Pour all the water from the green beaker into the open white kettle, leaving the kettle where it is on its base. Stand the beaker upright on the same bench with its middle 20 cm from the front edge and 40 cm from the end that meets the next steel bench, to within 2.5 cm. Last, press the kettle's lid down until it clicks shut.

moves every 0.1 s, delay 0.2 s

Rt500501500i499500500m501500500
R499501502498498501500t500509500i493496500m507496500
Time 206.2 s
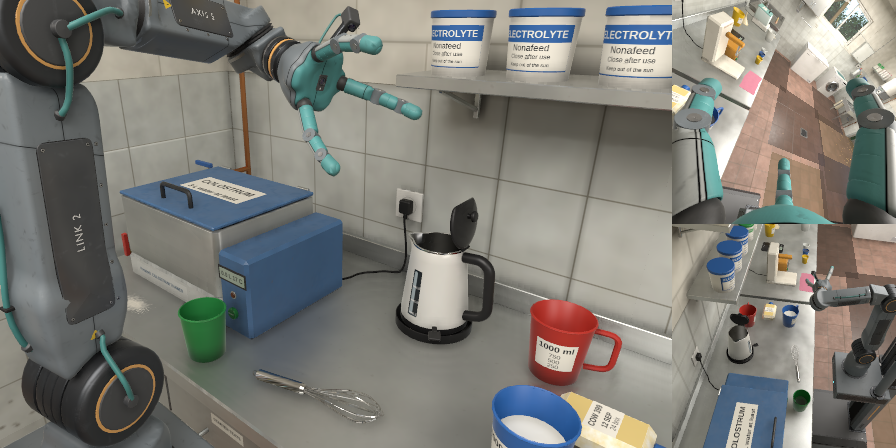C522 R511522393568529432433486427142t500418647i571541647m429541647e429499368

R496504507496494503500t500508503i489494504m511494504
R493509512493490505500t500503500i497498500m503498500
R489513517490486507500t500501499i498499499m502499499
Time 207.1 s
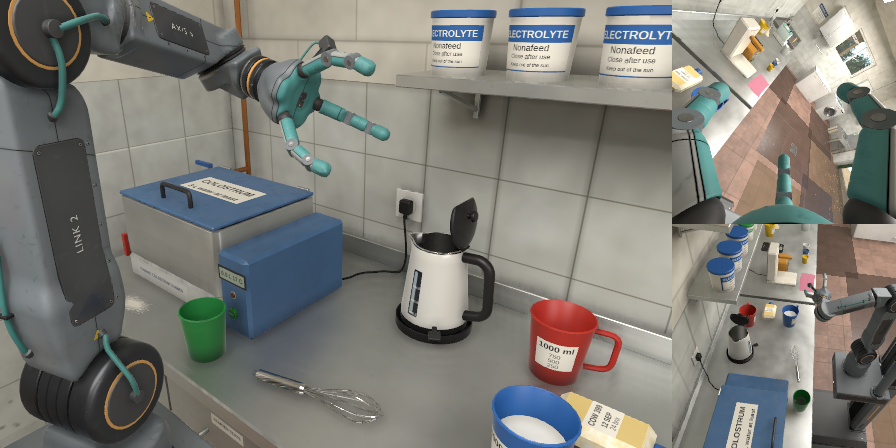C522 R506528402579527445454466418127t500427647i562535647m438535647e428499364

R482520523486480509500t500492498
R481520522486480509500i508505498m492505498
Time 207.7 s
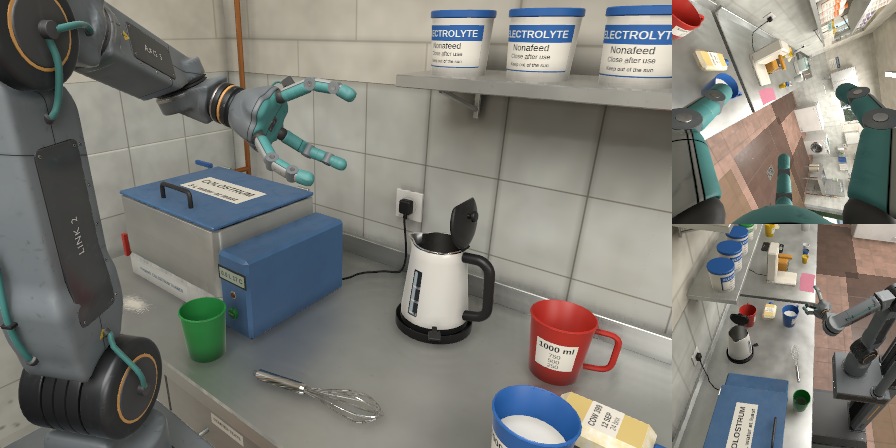C522 R498536413589527464485444419125t500429646i561535647m439535647e427500360

R479522522485480509500
R479522522485480509500
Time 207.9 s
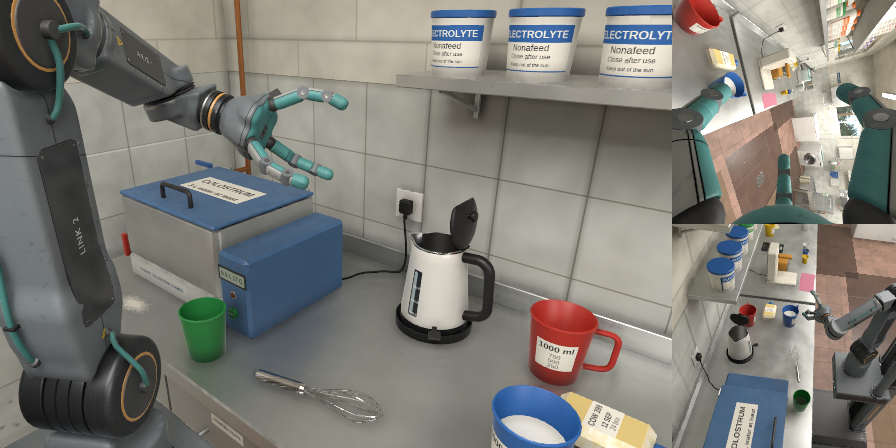C522 R494541417592529473499435424127t500428647i562536647m438536647e427500360

R478523522485480509500
R478522522485480509500
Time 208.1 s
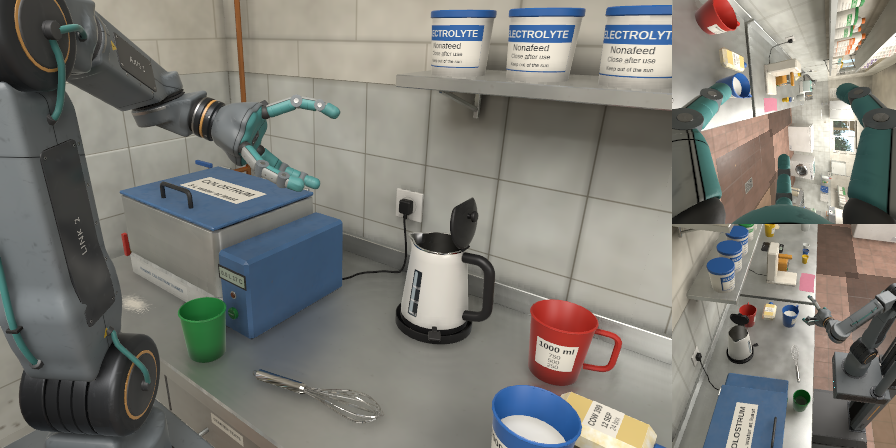C522 R491544421593532481509429430127t500428647i562536647m438536647e428500359

R478523521485480508500
R477523521485480508500
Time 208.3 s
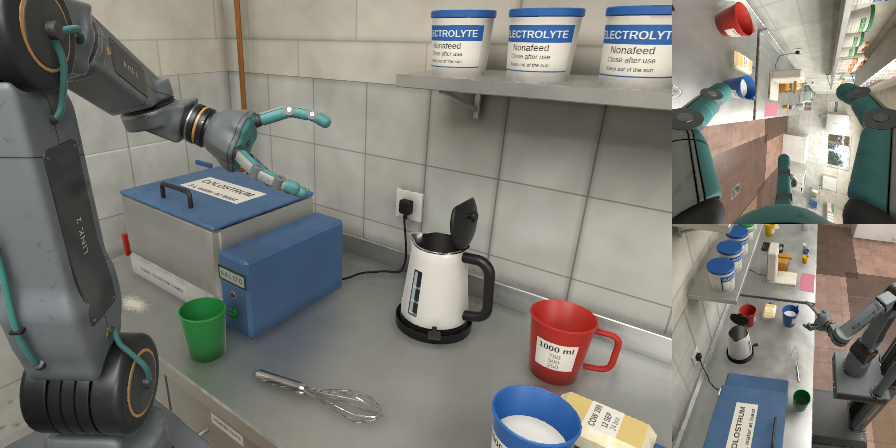C522 R487548425593534488520424438127t500428647i562536647m438536647e428500358

R476523521485479508500
R476524521485479508500
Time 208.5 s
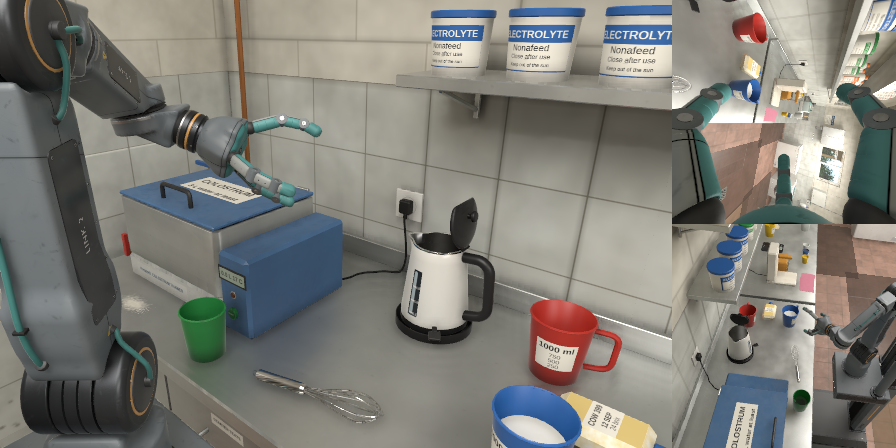C522 R484551428592538495530420447127t500428647i562536647m438536647e429500358

R475524520485479508500
R475525520485480508500
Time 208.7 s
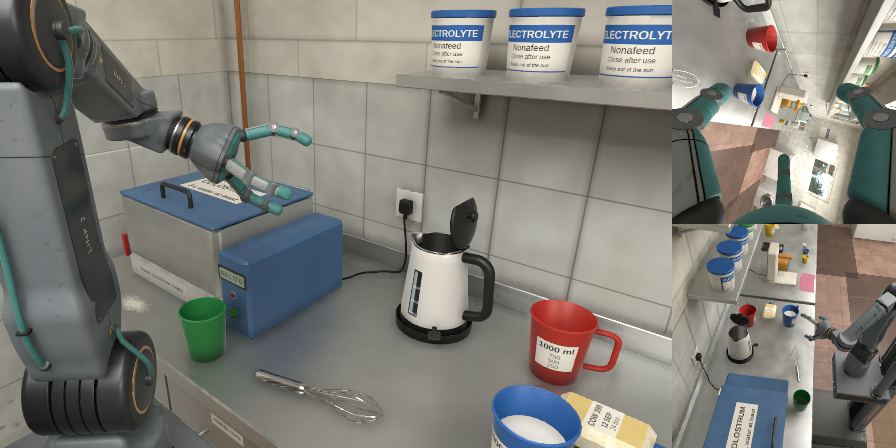C522 R480555432591541502538418457127t500428647i562536647m438536647e429500358

R474525520485480508500
R474525520486479508500
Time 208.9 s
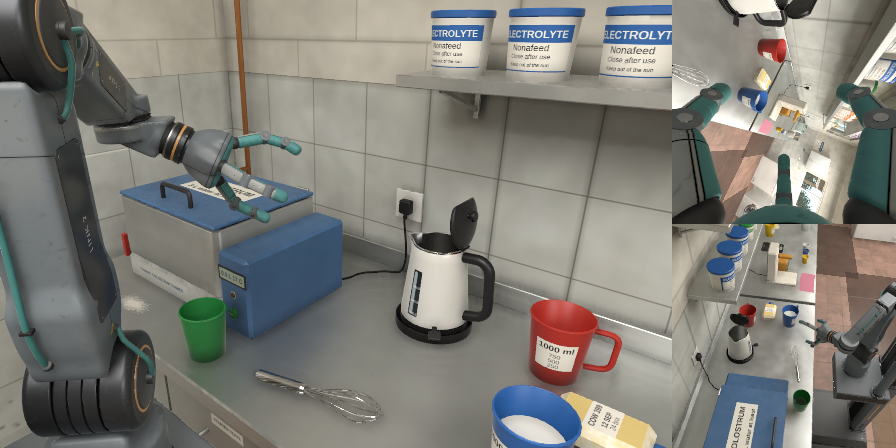C522 R477558434589544507544417466127t500428647i562536647m438536647e429500358

R474525519486479507500
R474525519486479507500
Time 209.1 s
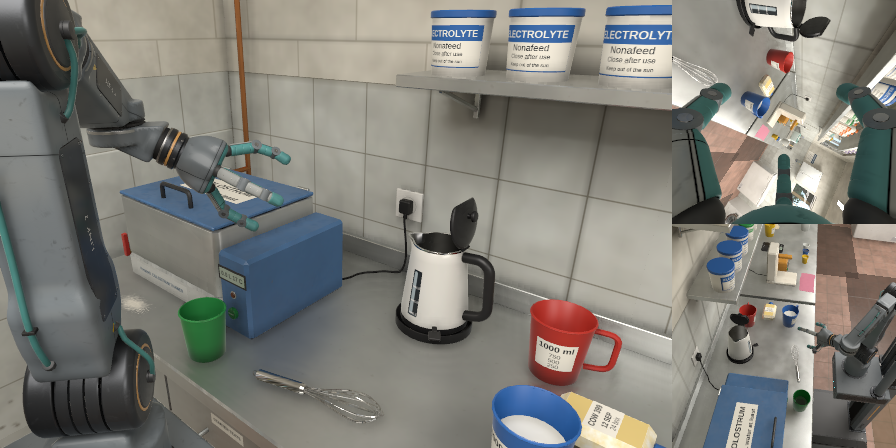C522 R472563438586549514551416481127t500428647i562536647m438536647e429500359

R473526518485479507500
R473527518485479507500
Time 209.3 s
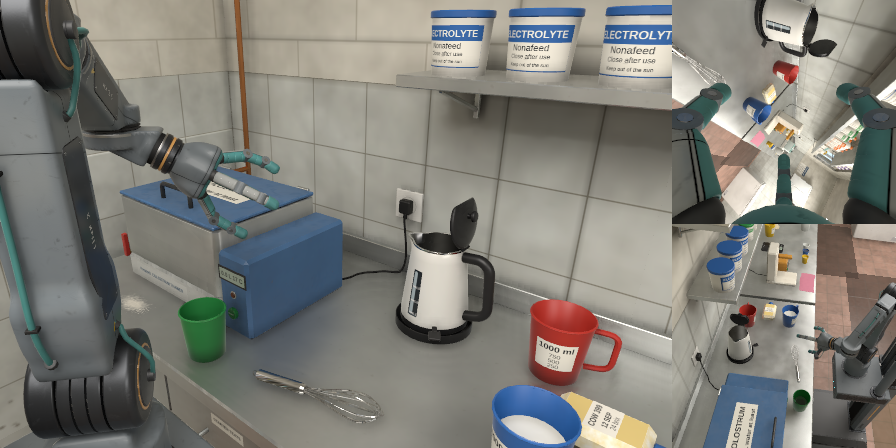C522 R467567442582554519556417494127t500428647i562536647m438536647e429500360

R472528518485479507500
R472528518486478507500
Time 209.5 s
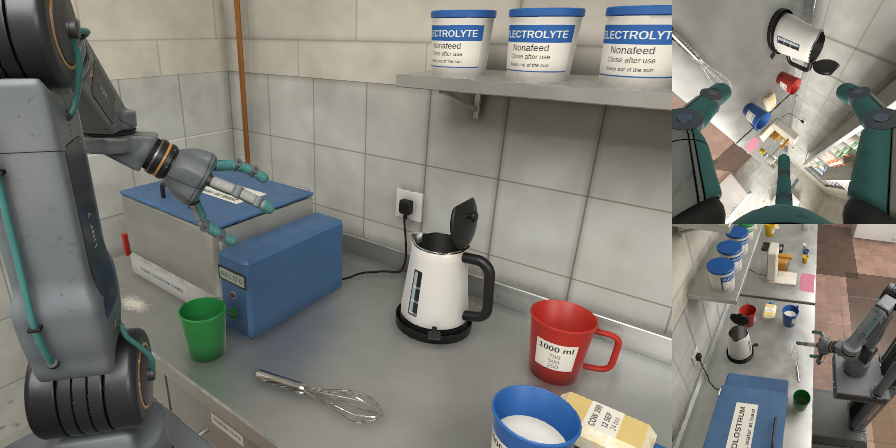C522 R463572445578558524558419507127t500428647i562536647m438536647e429500362

R472529518486478507500
R472529517486478506500
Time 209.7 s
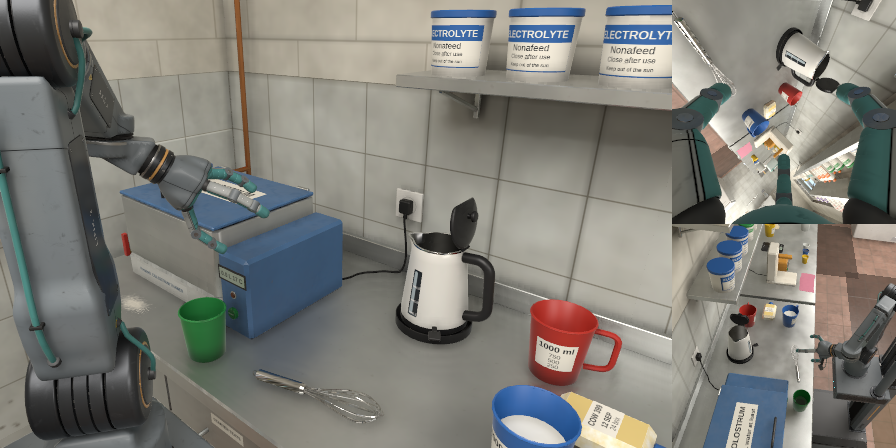C522 R458576448573563527560422520127t500428647i562536647m438536647e429499363

R472531517486478506500
R472532516486478506500
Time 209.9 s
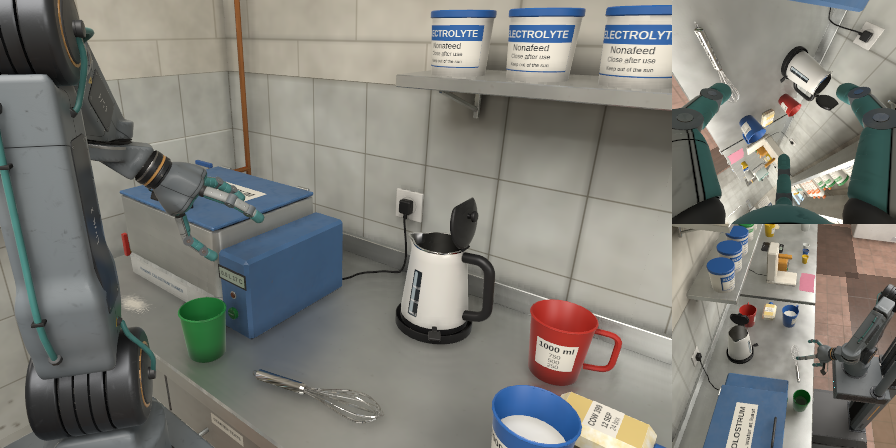C522 R454581451567567530559426533127t500428647i562536647m438536647e428499366

R472534516486478506500
R472535515486478506500
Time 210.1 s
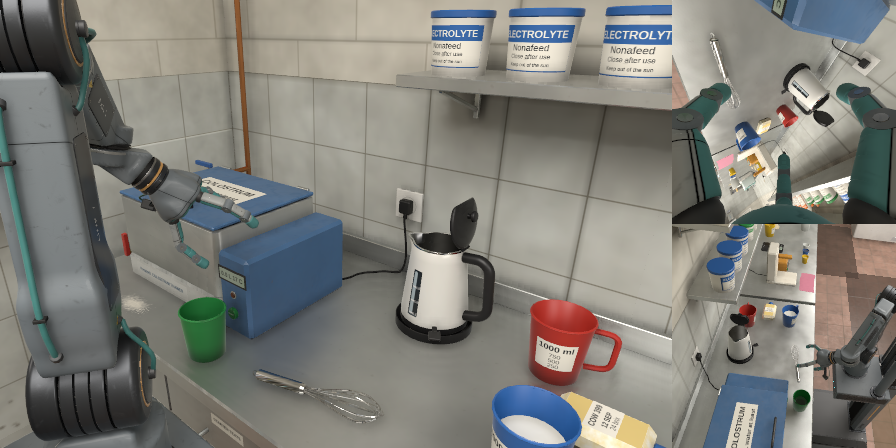C522 R449586453562572532556431545127t500428647i562536647m438536647e428499368

R472537515487478506500
R472538515487478505500
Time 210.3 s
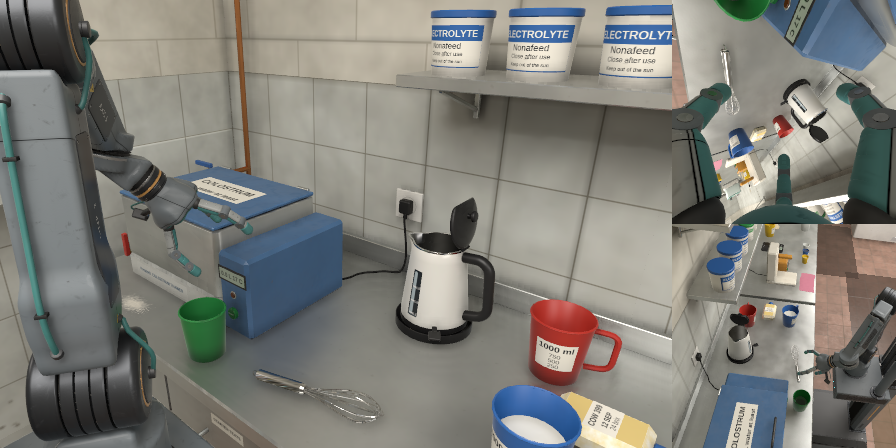C522 R444591456556576534552436557127t500428647i562536647m438536647e427500372

R473541515487478505500
R474543514487478505500
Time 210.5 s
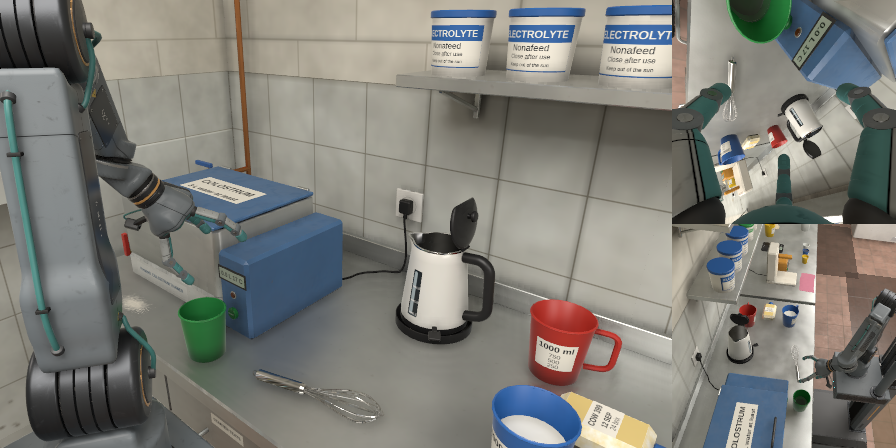C522 R441595458551579534548441565127t500428647i562536647m438536647e425500376

R477543512489479505500
R482541510491483504500
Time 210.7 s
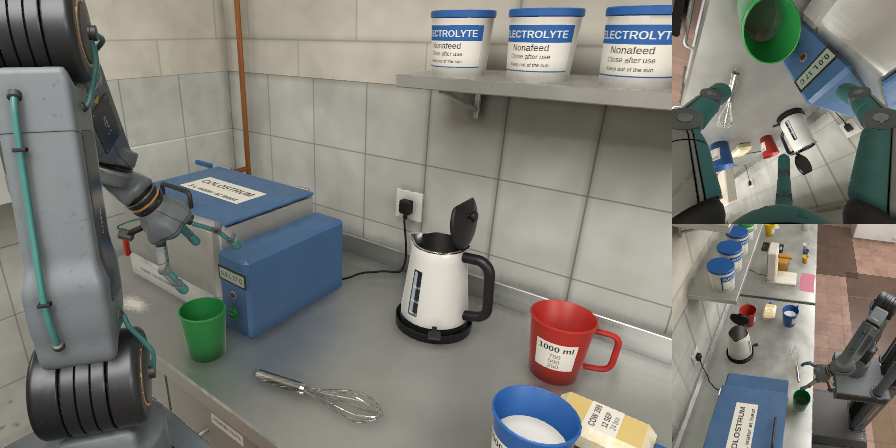C522 R435603461544583534539449576127t500428647i562536647m438536647e424501381

R488532507494488503500
hold
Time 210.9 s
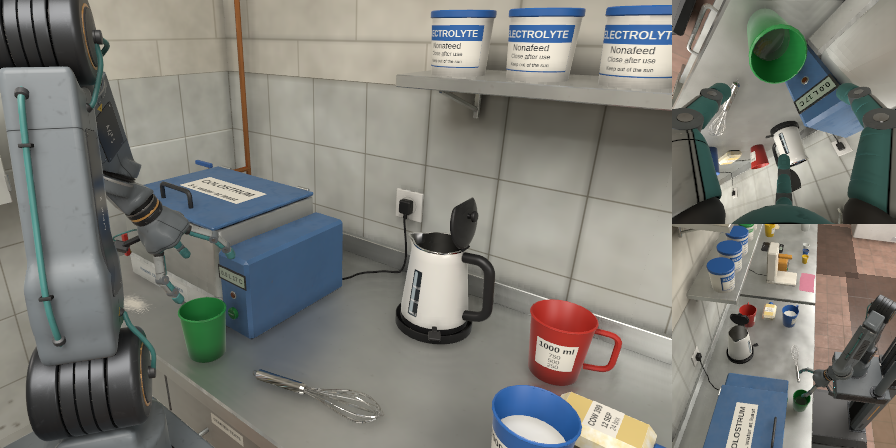C522 R431610463538587532531455584127t500428647i562536647m438536647e422502387

hold
hold
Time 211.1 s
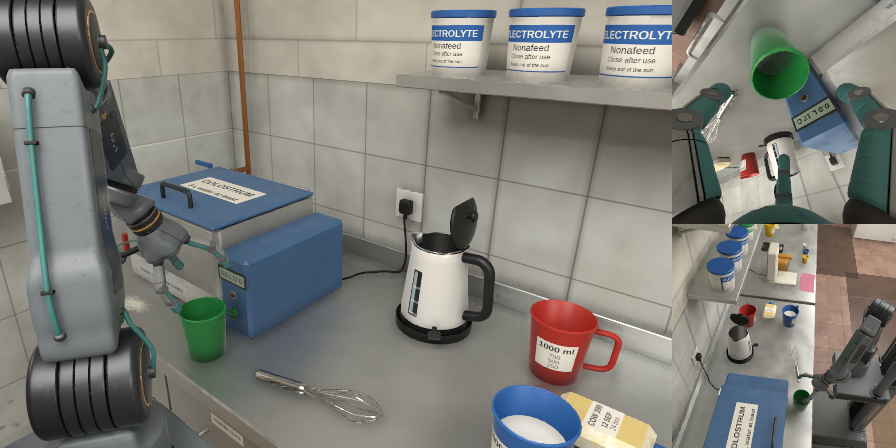C522 R428616464534589532525459588127t500428647i562536647m438536647e421503393

hold
hold
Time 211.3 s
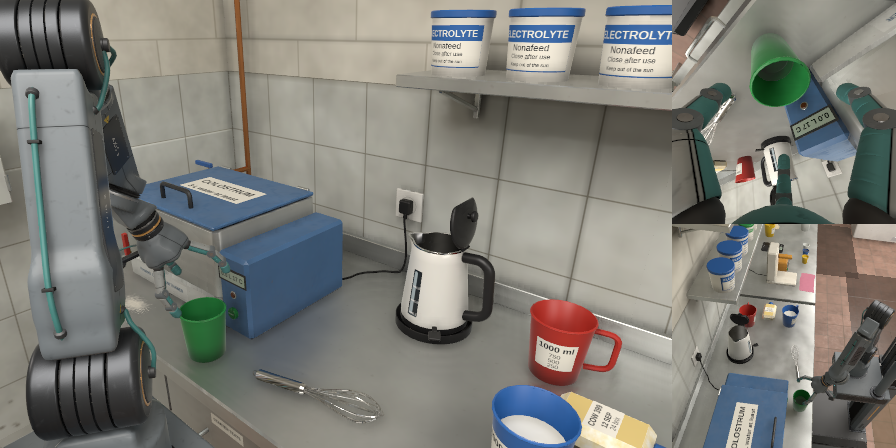C522 R427618465533589531523460589127t500428647i562536647m438536647e421504394

hold
hold
R502499499
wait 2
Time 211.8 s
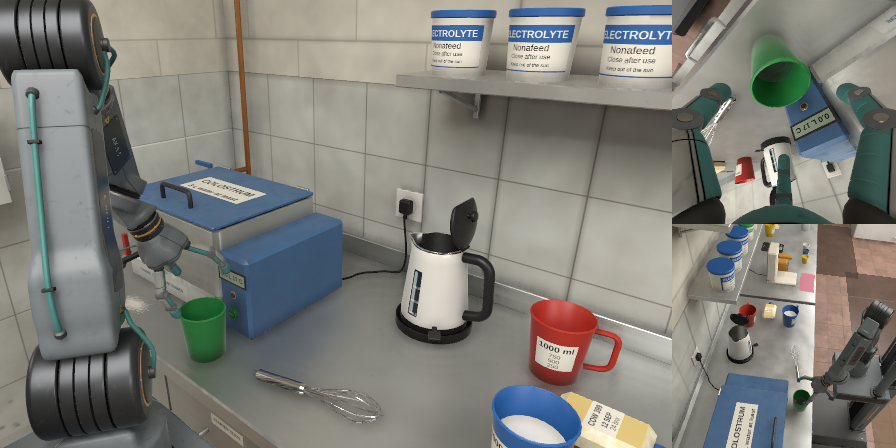C522 R427619465532589531523460589127t500428647i562536647m438536647e421504394

hold
R501501500500499500500
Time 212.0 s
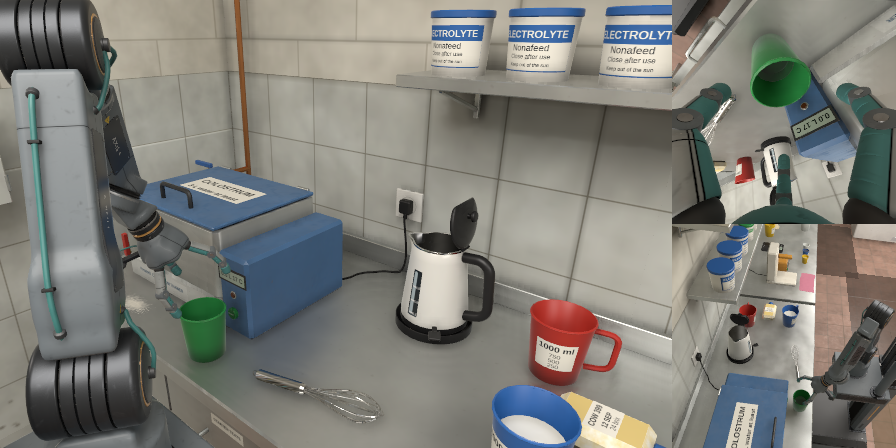C522 R427619465532589531523460589127t500428647i562536647m438536647e421504394

R502513504498498501500
R503528507497497502500t500503500i499500500m501500500
R505541509t500506500i494497501m506497501
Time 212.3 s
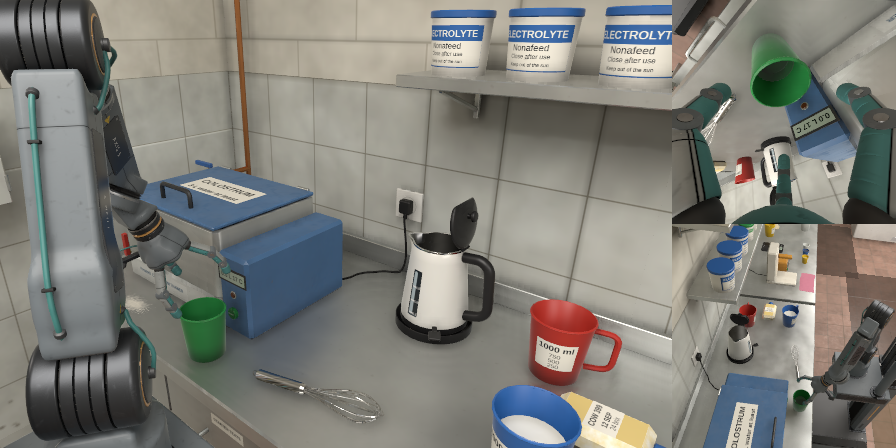C522 R428619465532589532523460589127t500428647i562536647m438536647e421504394

R506548508498498501500i496498500m504498500
R506550506i496497500m504497500
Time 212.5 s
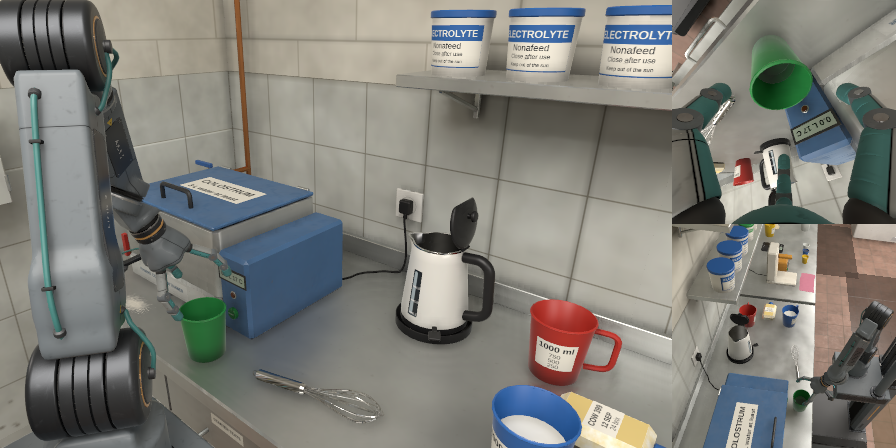C522 R428622465531590531522462590126t500429647i562536647m438536647e420505397

R505547504i497498500m503498500
R504539503t500501500i496498500m504498500
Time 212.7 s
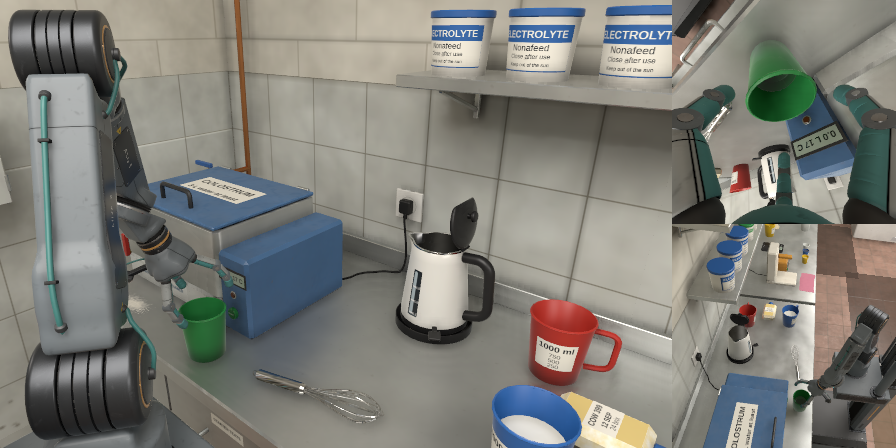C522 R429629467531590530521463590118t500433647i558534647m442534647e419508404

R503530502t500502500i496498500m504498500
R502518501t500503500
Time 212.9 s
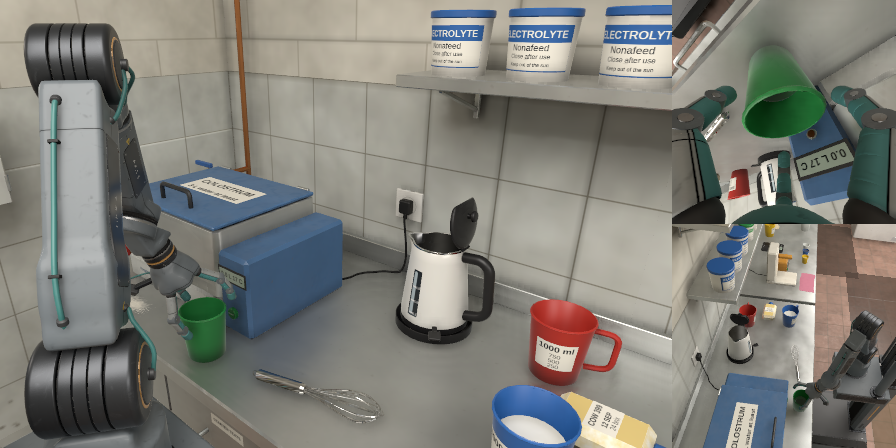C522 R429637468530591529521464591115t500434647i557533647m443533647e418511412

Rt500504500
Rt500502500i496498500m504498500
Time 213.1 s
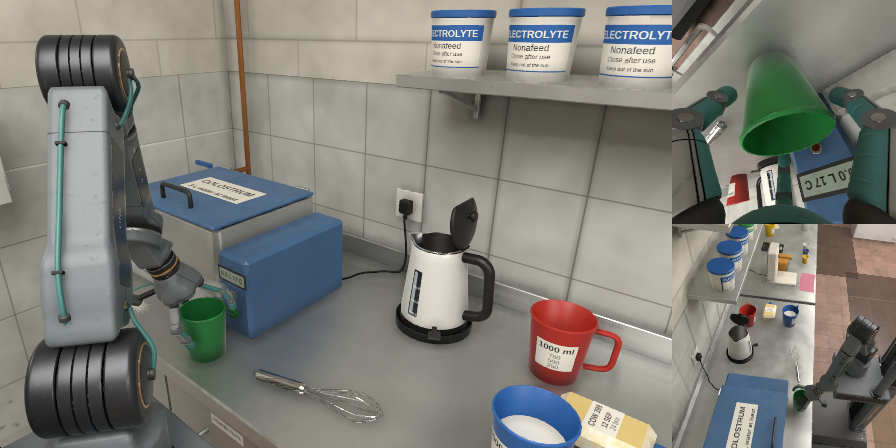C522 R430642469530591529521464591111t500435647i554531647m446531647e418514417

R501500499t500505500i491495500m509495500
Ri496498500m504498500
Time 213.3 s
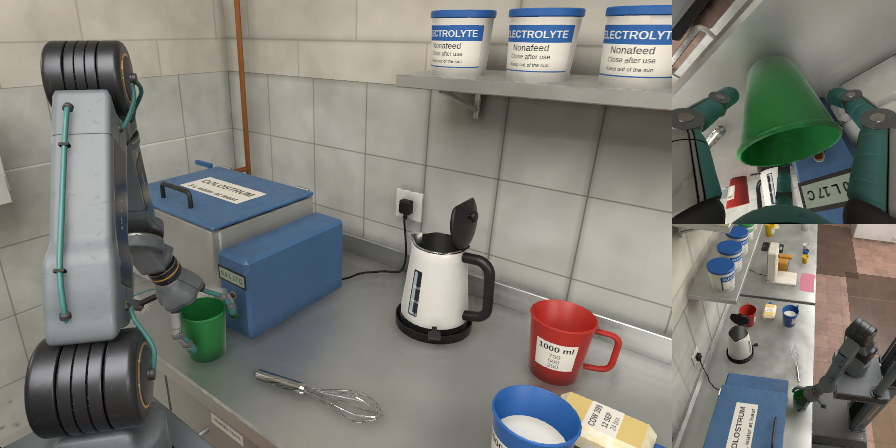C522 R430645469530591529521464591107t500437647i553531647m447531647e417516419

Ri496497500m504497500
Rt500503500i496497500m504497500
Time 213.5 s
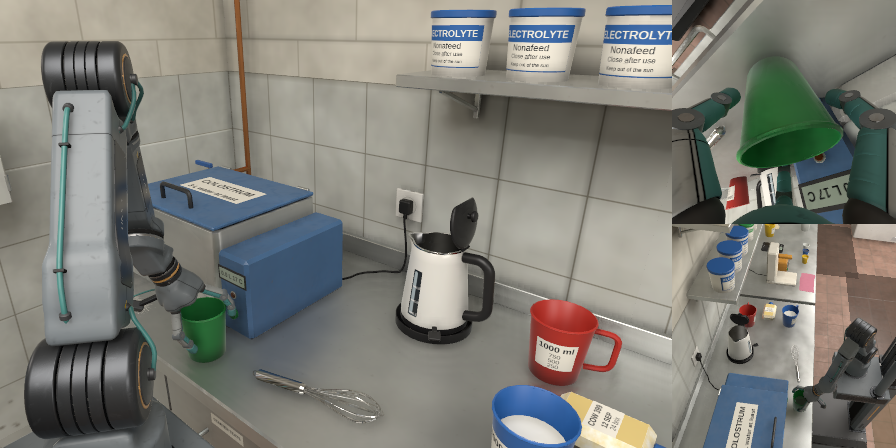C522 R430645469530591530521463591104t500438647i551530647m449530647e417516419

Rt500503500
Rt500504500i501500500m504498500
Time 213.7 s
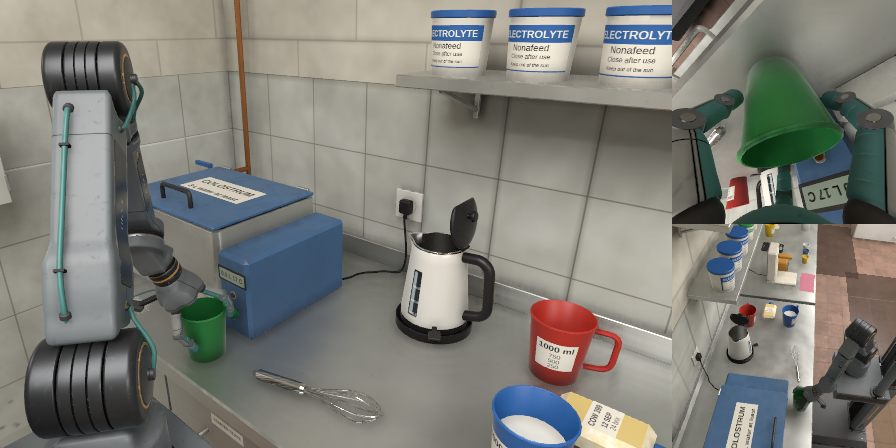C522 R430645469530591530521463591095t500442647i547527647m453527647e417516419

Rt500501500i499500500m501500500
Rt500505500i492496499m508496499
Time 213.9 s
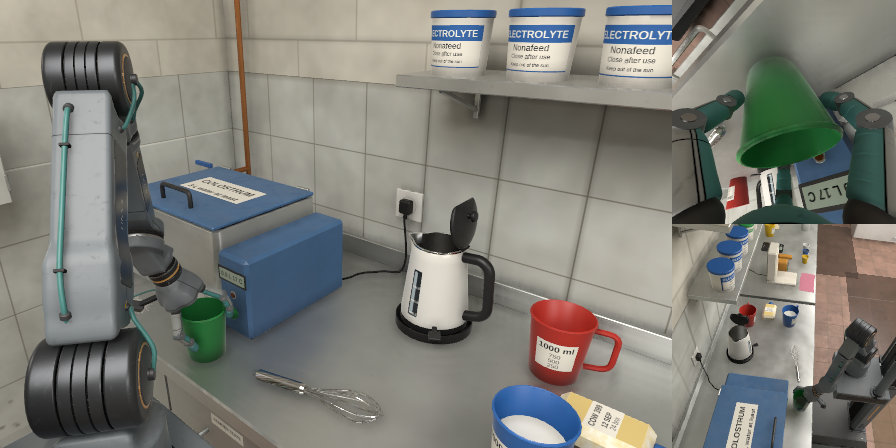C522 R430645469530591530521464591092t500443647i546526647m455526647e417516419

Rt500510499i485491498m514492498
Rt500513499i482489497m517490497
